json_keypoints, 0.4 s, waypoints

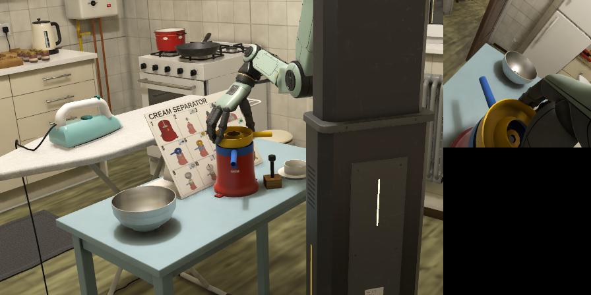R 476 162 190, 0 0 -100, -43 90 0, 115, tips 21 -17 146, 26 128 148, 5 124 150, -16 120 145. Base. Camera -1189 544 723, 93 -19 -32, -22 -98 -5
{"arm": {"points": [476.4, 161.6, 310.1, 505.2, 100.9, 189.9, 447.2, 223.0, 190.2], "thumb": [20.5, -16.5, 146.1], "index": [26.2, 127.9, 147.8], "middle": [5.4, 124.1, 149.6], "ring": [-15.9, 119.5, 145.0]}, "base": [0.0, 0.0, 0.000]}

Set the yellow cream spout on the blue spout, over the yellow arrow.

{"arm": {"points": [476.9, 160.9, 299.5, 504.4, 103.2, 179.4, 449.3, 219.2, 179.7], "thumb": [19.9, 1.4, 150.3], "index": [26.8, 117.3, 151.1], "middle": [6.5, 118.0, 150.9], "ring": [-15.9, 119.2, 145.5]}}
